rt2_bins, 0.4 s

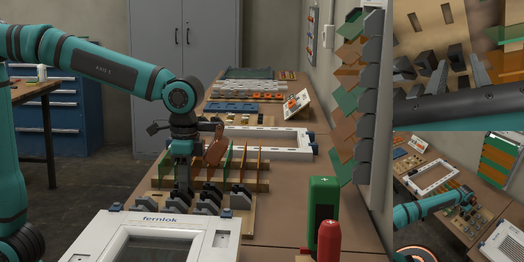R 534 -218 45, 0 0 -100, 30 95 0, 38. Base. Camera 393 -1343 483, 14 96 -26, 99 -15 -1

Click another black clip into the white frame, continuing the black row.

0 128 128 125 128 128 128 167 128 128 128
